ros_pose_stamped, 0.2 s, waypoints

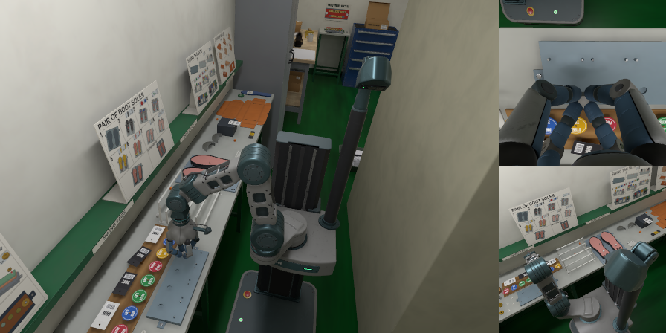R 248 -371 925, 0 0 -100, 72 -69 1, 12, tips 0 -16 157, 17 0 157, 0 16 157, -14 0 157. Base. Camera 967 -11 1855, -81 -15 -56, -21 98 5
pose: {position: {x: 0.2475, y: -0.3706, z: 0.9247}, orientation: {x: 0.920, y: 0.393, z: 0.001, w: 0.003}}
gripper: {position: 0.0125}
thumb: {thumb_x: 0.0000, thumb_y: -0.0156, thumb_z: 0.1568}
index: {index_x: 0.0168, index_y: 0.0000, index_z: 0.1569}
middle: {middle_x: 0.0000, middle_y: 0.0159, middle_z: 0.1566}
ring: {ring_x: -0.0141, ring_y: 0.0000, ring_z: 0.1571}
base: {forward: 0.0000, left: 0.0000, turn_left: 0.000}

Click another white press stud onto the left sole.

pose: {position: {x: 0.1906, y: -0.3621, z: 0.9405}, orientation: {x: 0.920, y: 0.393, z: 0.000, w: -0.001}}
gripper: {position: 0.0000}
thumb: {thumb_x: 0.0000, thumb_y: -0.0116, thumb_z: 0.1548}
index: {index_x: 0.0093, index_y: 0.0000, index_z: 0.1534}
middle: {middle_x: 0.0000, middle_y: 0.0099, middle_z: 0.1536}
ring: {ring_x: -0.0066, ring_y: 0.0000, ring_z: 0.1531}
base: {forward: 0.0001, left: 0.0000, turn_left: 0.000}
